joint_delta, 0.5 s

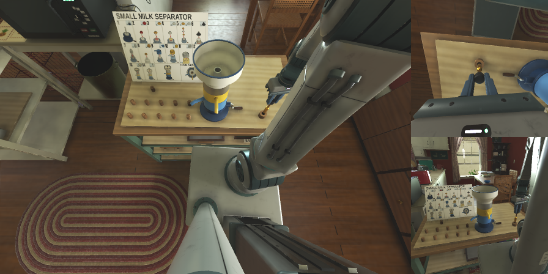R joints -13 8 -35 134 7 39 -41, 368 -116 145, 0 0 -100, -22 98 0, 22. Torso joints 453. Base. Head 3 69. Camera -21 153 678, 36 2 -93, 5 -100 0

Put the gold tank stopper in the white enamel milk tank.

R457353534391388730651494
